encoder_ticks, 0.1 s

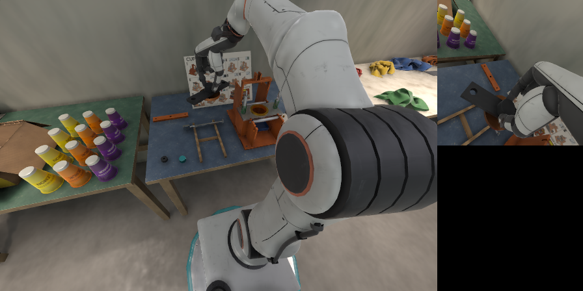R joints 10 -6 90 5 80 -69, 571 26 295, 3 3 -100, 84 54 4, 18, tips 22 39 176, 22 93 178, 9 64 89, -15 61 80, -31 60 72. Torso joints 265. Base. Head -15 50. Camera 15 136 587, 62 -17 -77, -26 -97 0
2161,1983,3071,2105,2957,1261,18,22,39,176,22,93,178,9,64,89,-15,61,80,-31,60,72,265,0,0,2048,1878,2618

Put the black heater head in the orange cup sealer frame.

2208,1971,3044,2052,2970,1332,3,25,69,166,27,62,167,9,64,89,-14,60,79,-31,60,72,265,0,0,2048,1879,2617
